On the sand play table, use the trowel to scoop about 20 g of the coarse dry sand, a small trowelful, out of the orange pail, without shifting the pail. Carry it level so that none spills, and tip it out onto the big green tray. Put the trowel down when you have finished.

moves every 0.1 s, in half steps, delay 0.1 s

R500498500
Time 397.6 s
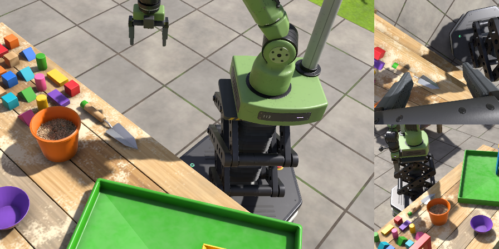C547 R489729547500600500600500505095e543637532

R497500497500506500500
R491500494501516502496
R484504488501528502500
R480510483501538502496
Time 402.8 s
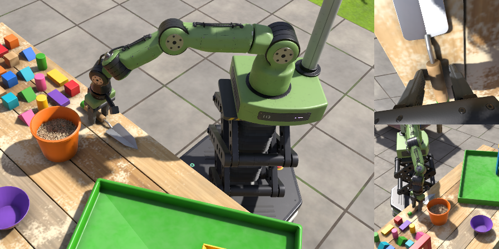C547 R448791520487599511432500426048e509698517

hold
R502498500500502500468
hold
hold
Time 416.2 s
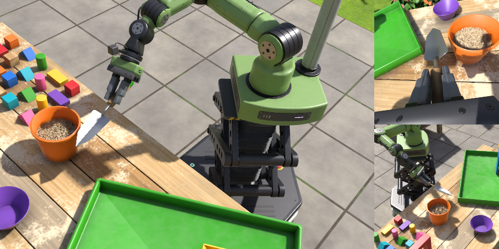C547 R463744497466568436416509554024e530683573

R478450521516522475500
R474458521516522475500
R473466518516522475500
R471468518516522475500
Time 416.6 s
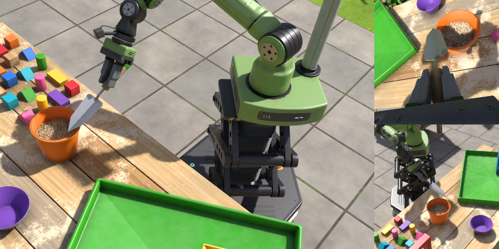C547 R458733503472583451430517570024e526671561

R467470517516522477500
R467470517514522477500
R472478512511516482500
R480482505509510490500
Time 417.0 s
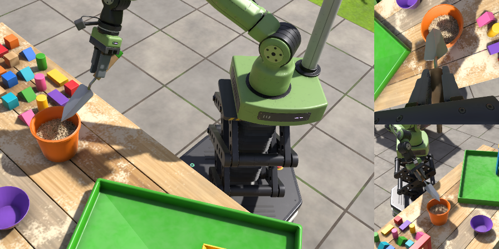C547 R451728506479590462444521580024e520666541

R491488504505506495500
hold
hold
hold
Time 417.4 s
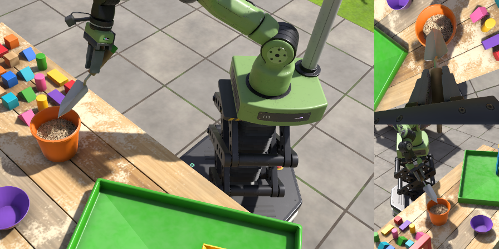C547 R449726506481592466447520583024e519665535

hold
hold
R499506498
R497516495502500499500
R495528495503500497500
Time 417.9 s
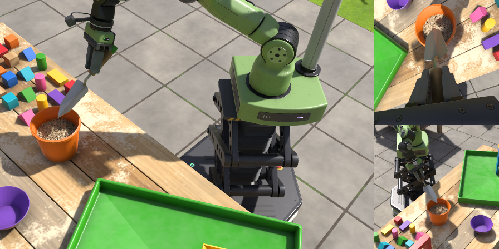C547 R449728506481592466447520583024e518667534

R494534492505500497500
R494536492505500495500
R494536492505500495500
R488534489
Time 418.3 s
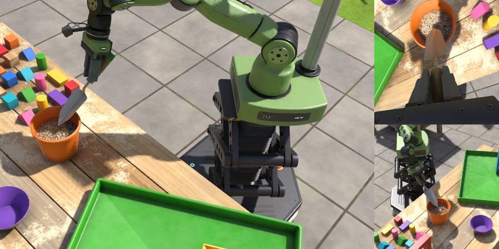C547 R447737504485594469448519583024e515672528

R485534486
R483530484
R483528484500500502500
R481526483
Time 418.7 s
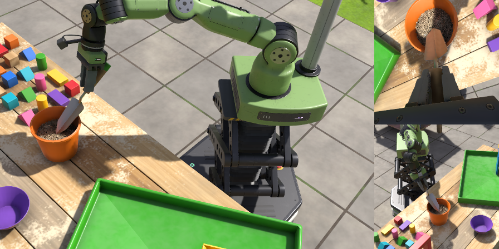C547 R443744501485594470448519583024e512680523

R481524483498500501500
R482526481497500503500
R483528484497500505500
R488526489497500505500
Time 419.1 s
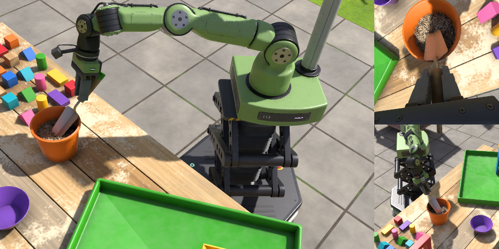C547 R439751497483593468448519583024e510687518

R493520494495502505500
R498508500493502504500
R505494503492500506500
R511488507491500512500
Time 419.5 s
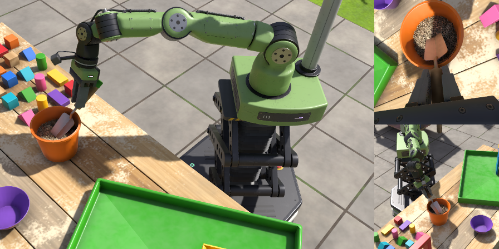C547 R438754497480591465448521583024e510688523

R514484510486498517500
R515484514483498520500
R515488514478500523500e528532630
R516496512475500525500e534550622
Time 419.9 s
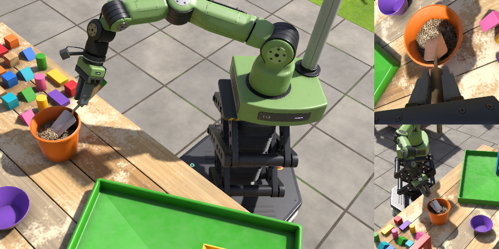C547 R441752499469584456445522580024e514688548

R514500512475500527500
R515504508477498527500
R513506505477498525500
R510508502478500523500
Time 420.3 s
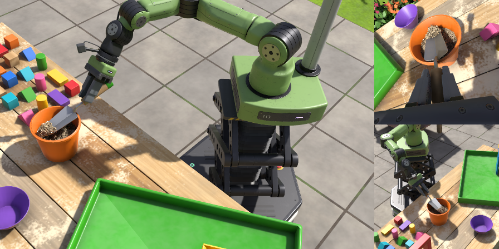C547 R443753501454568443440524576024e523701568

R506506501481500520500
R506496501484500517500
R507484504488500514500
R507484504494500509500
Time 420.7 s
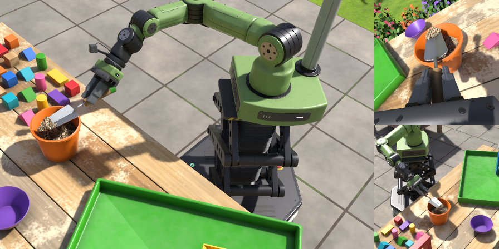C547 R444754502446553435437525573024e529711575

R505488503495500505500
R504492499
hold
hold
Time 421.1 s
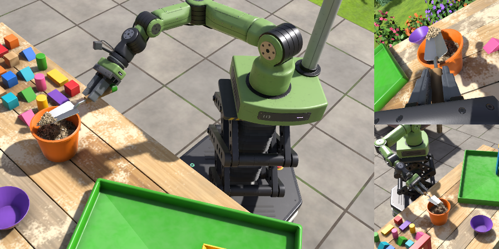C547 R445752503444549433436525572024e530712576

hold
hold
hold
R505498497500498500500
R510498494
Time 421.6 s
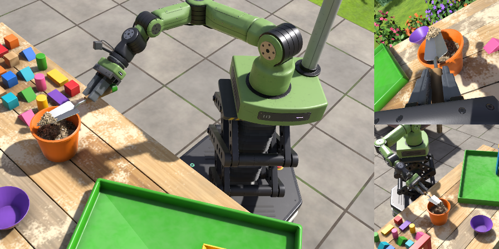C547 R445752503444549433436525572024e530712576

R515496487502496500500
R521496480502494500500
R529496472500492500500
R537496468500490500500
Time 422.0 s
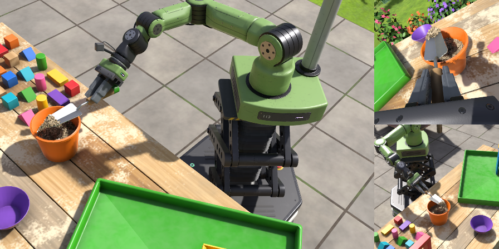C547 R449752499447550431433525570024e530712577

R542496461500488500500
R548498456500486500500
R549502452500484500500e499514496
R549504452500484502500e496516493
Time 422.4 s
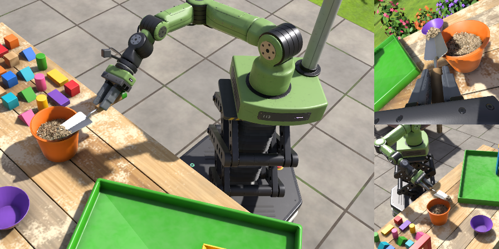C547 R458752491453550427427525564024e531713576

R549506450500486502500
R549510450500486500500
R547510450500484500500
R547512450500484500500
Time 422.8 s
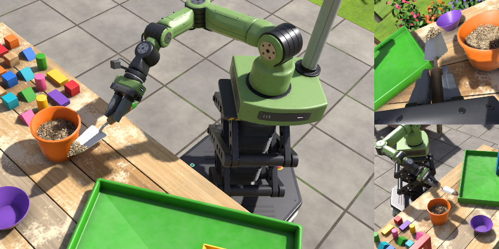C547 R469755479462549422420524554024e529715574

R547514452500486500500
R547514450500486500500
R547514450500486500500
R545516449502486500500e487520476
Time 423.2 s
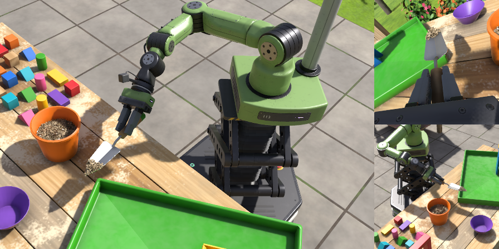C547 R477758470469549419415524547024e527718571

R545516449502486500500
R543514449500486500500
R543514449500486500500
R543514449500486500500
